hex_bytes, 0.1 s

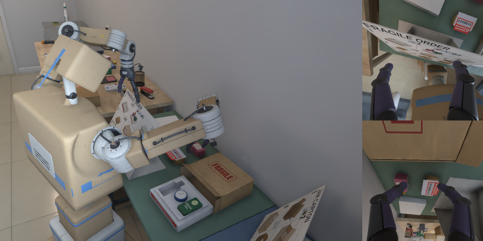R 112 737 1030, -17 94 28, -84 1 -54, 65, tips 0 -41 146, 0 41 147. L -228 557 1202, 0 100 0, 73 0 -69, 126, tips 0 75 146, 0 -74 147. Base. Camera 1684, 3 50 87, 100 -5 0

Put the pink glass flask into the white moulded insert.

7657478878087CD8297B2800800800800800800800800800800800800000800800800800800800800800800
